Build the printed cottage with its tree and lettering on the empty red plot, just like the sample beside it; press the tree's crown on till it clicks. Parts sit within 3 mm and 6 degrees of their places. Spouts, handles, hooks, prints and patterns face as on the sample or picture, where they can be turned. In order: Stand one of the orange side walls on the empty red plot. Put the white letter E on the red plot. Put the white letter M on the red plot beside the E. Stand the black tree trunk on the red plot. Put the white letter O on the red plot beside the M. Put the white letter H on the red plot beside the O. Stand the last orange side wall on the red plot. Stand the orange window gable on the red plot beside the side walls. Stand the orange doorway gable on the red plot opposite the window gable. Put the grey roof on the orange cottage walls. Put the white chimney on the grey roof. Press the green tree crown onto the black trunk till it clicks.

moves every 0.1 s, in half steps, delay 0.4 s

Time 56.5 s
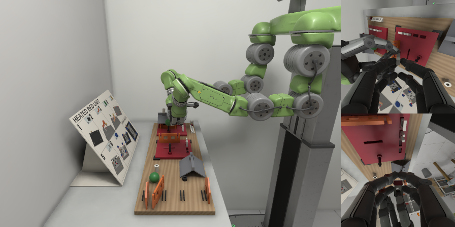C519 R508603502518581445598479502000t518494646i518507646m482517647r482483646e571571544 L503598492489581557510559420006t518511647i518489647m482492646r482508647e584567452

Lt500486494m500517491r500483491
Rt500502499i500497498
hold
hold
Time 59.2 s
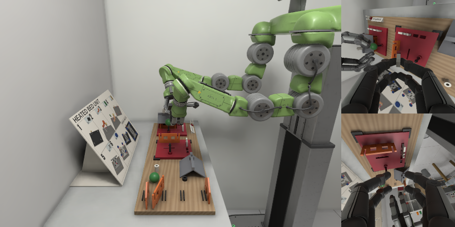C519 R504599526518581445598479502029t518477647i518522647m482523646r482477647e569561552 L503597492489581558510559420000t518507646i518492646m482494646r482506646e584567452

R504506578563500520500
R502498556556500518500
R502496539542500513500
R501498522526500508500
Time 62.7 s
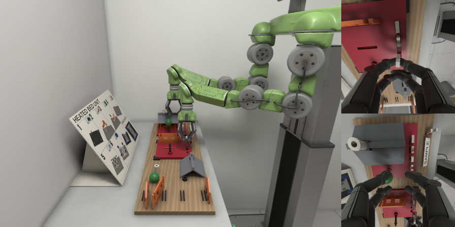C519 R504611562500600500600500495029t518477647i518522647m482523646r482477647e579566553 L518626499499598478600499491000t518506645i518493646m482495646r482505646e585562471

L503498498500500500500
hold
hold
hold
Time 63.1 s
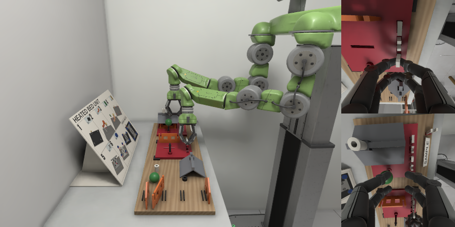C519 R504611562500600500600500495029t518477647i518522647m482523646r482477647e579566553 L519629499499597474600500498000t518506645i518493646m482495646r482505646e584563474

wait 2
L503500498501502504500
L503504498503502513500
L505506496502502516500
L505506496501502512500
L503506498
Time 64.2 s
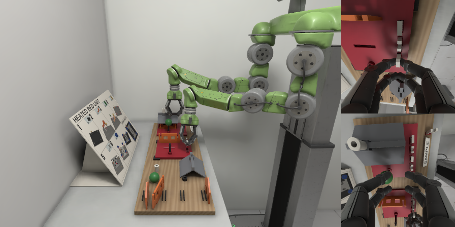C519 R504611562500600500600500495029t518477647i518522647m482523646r482477647e579566553 L519630499491596475600508497000t518506645i518494646m482495646r482505646e589566471

L504510499
L503510498
L503510498
L503510498e497510500
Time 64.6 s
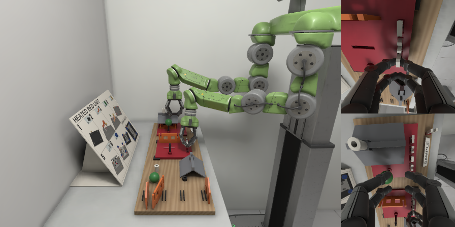C519 R504611562500600500600500495029t518477647i518522647m482523646r482477647e578566553 L519633499491596475600509497000t518506645i518494646m482495646r482505646e589568471

Re500494500 L503512498e498512501
L503510498
hold
hold
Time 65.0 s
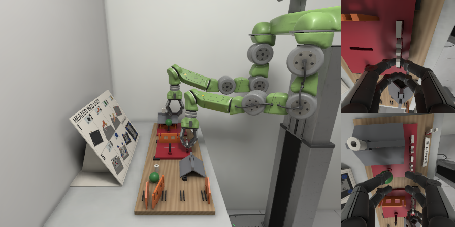C519 R504611562500600500600500495029t518477647i518522647m482523646r482477647e579566553 L519635499490596476599510497000t518506645i518494646m482495646r482505646e589569471

hold
hold
hold
R502498499 L503506498t500495498i500509496m500509496r500491496
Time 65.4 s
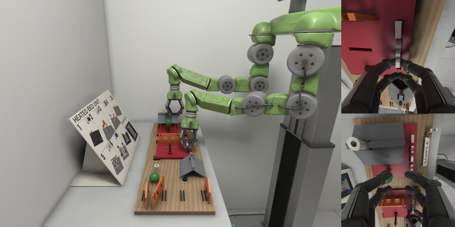C519 R504611561500600500600500495029t518477647i518522647m482523646r482477647e579565553 L519635499489597476599510497000t518505645i518494646m482495646r482505646e589570471

L502506499t500499500i500501500m500501500r500499500
Lt500501500i500499500m500499500r500501500
Lt500502500i500499500m500499500r500501500
L503506498t500502500i500498500m500498500r500502500
Lt500503500i500497500m500498499r500502499
L502502499t500510501i500491500m500492500r500508500
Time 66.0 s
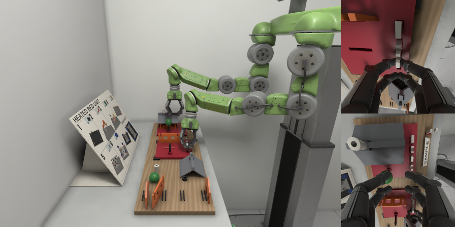C519 R504611561500600500600500495029t518477647i518522647m482523646r482477647e579565553 L519635499490597476599510497000t518506645i518493646m482494646r482506646e589570471

L502498499t500512501i500490500m500492500r500508500
Lt500508502i500492501m500493501r500507501
L503496498t500501501i500497501
hold
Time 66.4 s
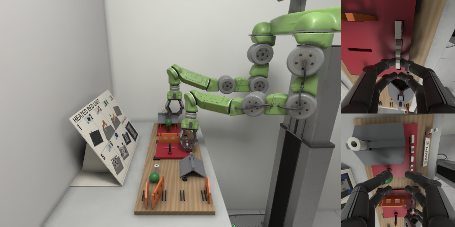C519 R504611562500600500600500495029t518477647i518522647m482523646r482477647e579565553 L519636499490597476599509497003t518509645i518490646m482491646r482508646e589570471

Li500501500r500501500
R503498500500502500500t500503500i500497500m500498500r500504500 L502496499
R508494507500510500500t500505500i500495500m500496500r500506500 L502480499
R515490513500522500500t500505500 L501462494
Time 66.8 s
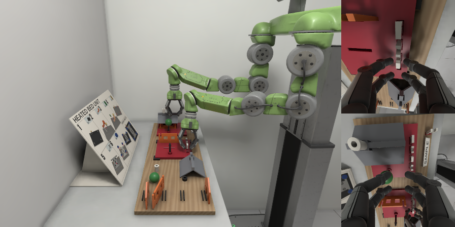C519 R504611562500600500600500495029t518477647i518522647m482523646r482477647e579565553 L519636499490596476599509497021t518519647i518482647m482484646r482516647e589570471

R528492527500540500500t500504500i500496500m500496500r500504500 L496454478502502499500
R539498538500556500500t500501500i500499500m500499500r500501499 L487458460503504498500
R544504544500566500500t500504499i500494498m500495499r500507498 L480468445505506496500
R545506549500570500500t500501500i500499500m500499500r500501500 L476480433505506496500t500498500i500503500m500502500r500498500
R546506550502572499500t500502499i500497499m500498499r500503499 L467488417506506495500t500496499i500506498m500506498r500494498
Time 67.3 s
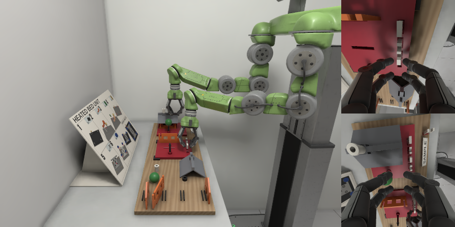C519 R504611563500600500600500491023t518481647i518519647m482521646r482481647e580565553 L519633499490596476599510497018t518517647i518483647m482484647r482517647e589568471

R546506550502572499500t500499501i500501501m500499501r500498501 L462494403506508495500t500498500i500502500m500501500r500498500
R546506550502572499500e526510511 L459492393508510494500
R546510550500572500500e529506508 L458492389508510494500m500498501
R545518549500572500500 L457492387508510497500
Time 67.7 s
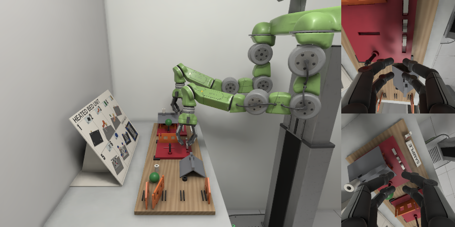C519 R512610571500600499587500451015t518485646i518515646m482517646r482486646e586569556 L516625491491597478599508493018t518517647i518483647m482484647r482517647e589566466

R544532544499568498500r500499500 L458492386508510497500
R534546535500550497500 L457490387509512496500
R523556523502532499500 L456492386509512496500
R510552510502516499500 L454494387508510497500
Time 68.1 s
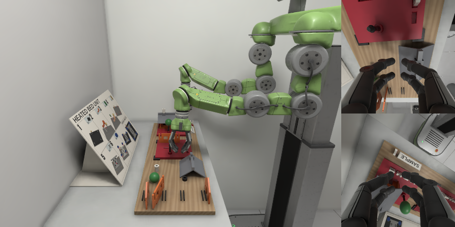C519 R522612584499600500545500411016t518484647i518516647m482516647r482485647e593571558 L506624468495599486599503487013t518514646i518486647m482485646r482514646e584566458

R505542504 L456494390508510497500
R502536499e500510500 L461496396508510497500e446484448
R502532499501500502500 L467500410506508498500
R504518499 L478508439504506499500
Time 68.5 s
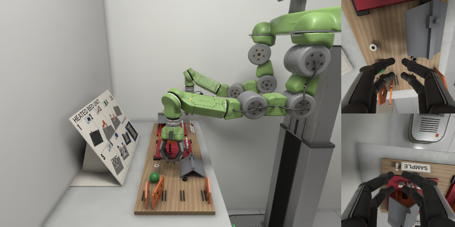C519 R529622591500600499509499400016t518484647i518516647m482516647r482484647e597578559 L497622444497600493598501479013t518515647i518485647m482485647r482514647e575564449

L489514466
L497512487
hold
hold
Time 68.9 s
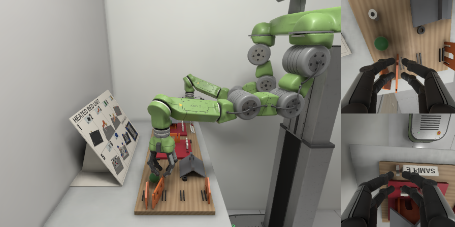C519 R530630592501600500506500400016t518484647i518516647m482516647r482484647e598582559 L488622423500600499596499472013t518515647i518485647m482485647r482514647e564560438

R500500500
hold
hold
hold
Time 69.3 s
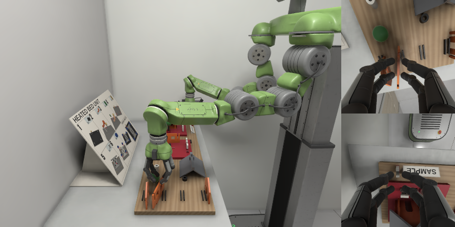C519 R530631592500600500506500400016t518484647i518516647m482516647r482484647e598582558 L486624418500600500596500471013t518515647i518485647m482485647r482514647e561560435

hold
hold
hold
hold
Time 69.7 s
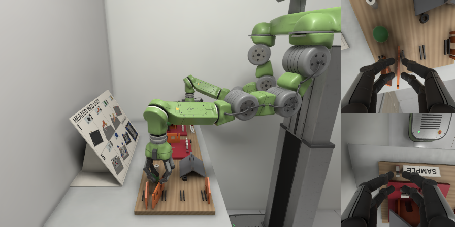C519 R530631592500600500506500400016t518484647i518516647m482516647r482484647e598582559 L486624418500600500596500471013t518515647i518485647m482485647r482514647e561560435

R501498502
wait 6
R502512499
R502524499
R502528499
R503526500t500504500i500497500m500497500r500503500
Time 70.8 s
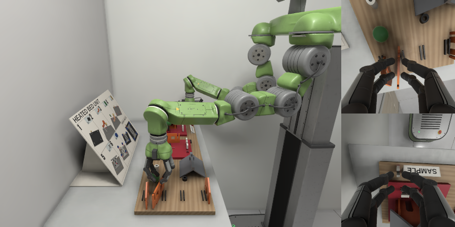C519 R530631592500600500506500400016t518484647i518516647m482516647r482484647e598582559 L486624418500600500596500471013t518515647i518485647m482485647r482514647e561560435

R504518499t500506500i500495500m500494500r500505500
R503510500t500506500i500495500r500505500
Rt500506500i500495500m500494500r500505500
Rt500506500i500495500m500494500r500505500
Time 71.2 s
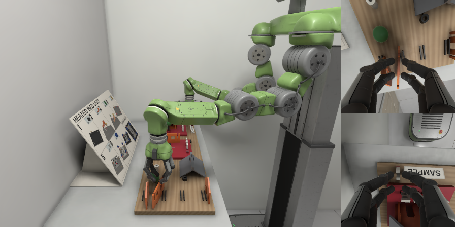C519 R529635592500600500506500400016t518484647i518516647m482516647r482484647e598584559 L486624418500600500596500471013t518515647i518485647m482485647r482514647e561560435

Rt500501499i500500499m500494500r500505500
Ri500500499r500505500
Rt500508497i500490496m500493497r500506497
R502496499t500516493i500479491m500482490r500517490
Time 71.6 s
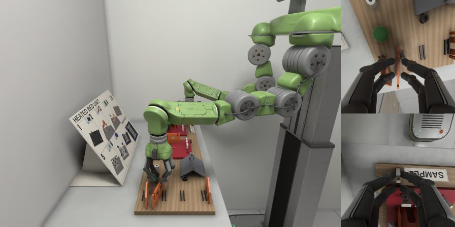C519 R529638592500600500506500400006t518490647i518512647m482510647r482489647e598585558 L486624418500600500596500471013t518515647i518485647m482485647r482514647e561560435

R502478496500498500500t500523488i500469483m500473482r500527483e496500501 Le497496500
R502462486500494500500t500523487i500467481m500472481r500528482
R497454457500482500500r500527483
R495458424500468500500t500522488m500473483
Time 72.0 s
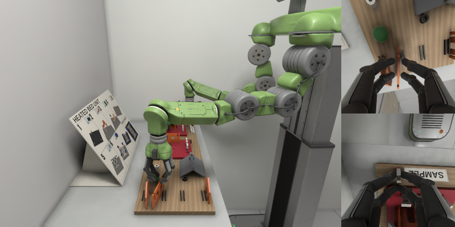C519 R529638592500600500506500400004t518492647i518511647m482505647r482493647e598585558 L486624418500600500596500471013t518515647i518485647m482485647r482514647e561560435

R491468396500456500500
R489480380499450498500
R488486376499448498500
R488488376498446501500
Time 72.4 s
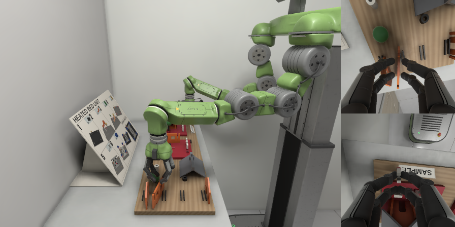C519 R529630586500600500515500401002t518493647i518511647m482504646r482494645e599584557 L486624418500600500596500471013t518515647i518485647m482485647r482514647e561560435

R488488376497446500500
R488488376497446500500
R488488376497448500500
R488488376498448501500
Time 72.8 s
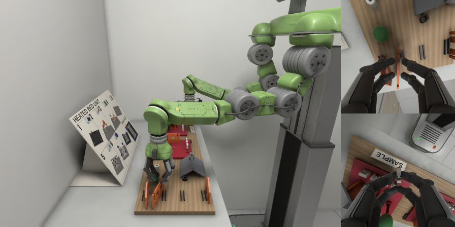C519 R527626564500600501544501410002t518493647i518511647m482504646r482494645e600582551 L486624418500600500596500471013t518515647i518485647m482485647r482514647e561560435

R488486376498446501500
R488488376498446501500
R488490376497448500500
R488492378497448500500
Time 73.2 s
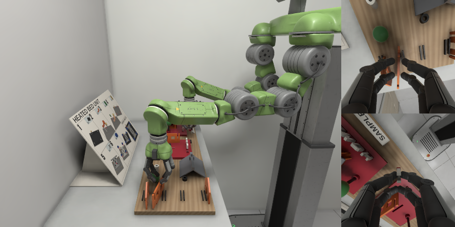C519 R524624538501600501575500434002t518493647i518511647m482504646r482494645e598580546 L486624418500600500596500471013t518515647i518485647m482485647r482514647e561560435

R488504388497452500500
R490522404498458501500e471490459
R494534436498472501500e481502472 Le497494500
R499538468497486502500e492504489 Le497504500
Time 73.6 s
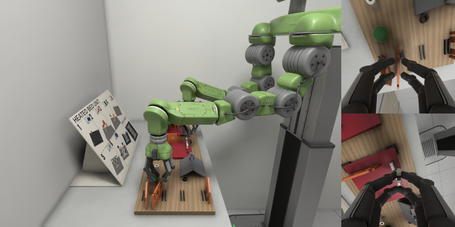C519 R521622509501600501596500472002t518493647i518511647m482504646r482494645e591577538 L486624418500600500596500471013t518515647i518485647m482485647r482514647e561560435

R501540492
R500534500
R501522504
hold
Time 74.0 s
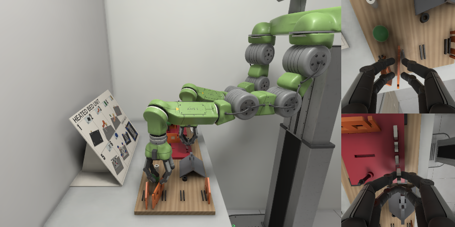C519 R519626492501600501600499496002t518493647i518511647m482504646r482494645e585575529 L486624418500600500596500471013t518515647i518485647m482485647r482514647e561559435

R501498502500500500500
hold
hold
hold
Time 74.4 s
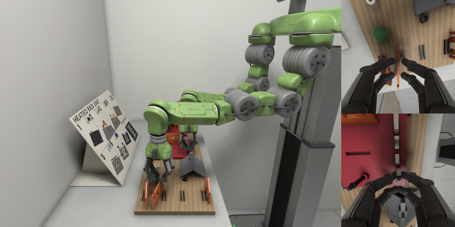C519 R519633491500600500600500498002t518493647i518511647m482504646r482494645e586577529 L486624418500600500596500471013t518515647i518485647m482485647r482514647e561560435

hold
hold
R501498504
hold
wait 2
